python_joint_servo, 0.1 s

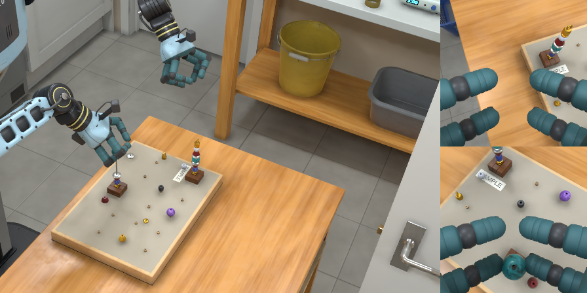R joints 73 38 -91 123 34 -61 151, 476 6 1046, 58 41 -71, 57 -82 0, 9, tips 19 -13 107, 19 12 107, -19 16 109, -19 -16 109. L joints 113 77 -120 126 -120 43 -48, 528 242 1104, 66 -24 -71, -34 -94 0, 22, tips 19 19 109, 19 -19 109, -19 -19 109, -19 19 109. Torso joints 804. Base. Camera 1072 -954 2086, -27 70 -67, 90 42 8
right.servo_j([1.271, 0.671, -1.588, 2.148, 0.589, -1.067, 2.641])
right.gripper.move(0.009)
right.move_thumb(0.019, -0.013, 0.107)
right.move_index(0.019, 0.012, 0.107)
right.move_middle(-0.019, 0.016, 0.109)
right.move_ring(-0.019, -0.016, 0.109)
left.servo_j([1.968, 1.338, -2.102, 2.192, -2.087, 0.744, -0.831])
left.gripper.move(0.022)
left.move_thumb(0.019, 0.019, 0.109)
left.move_index(0.019, -0.019, 0.109)
left.move_middle(-0.019, -0.019, 0.109)
left.move_ring(-0.019, 0.019, 0.109)
torso.move(0.804)
base.move(0.000, 0.000, 0.000)

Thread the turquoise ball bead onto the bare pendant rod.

right.servo_j([1.268, 0.666, -1.589, 2.140, 0.585, -1.064, 2.640])
right.move_thumb(0.019, -0.013, 0.108)
right.move_index(0.019, 0.012, 0.106)
right.move_middle(-0.019, 0.012, 0.107)
right.move_ring(-0.019, -0.012, 0.107)
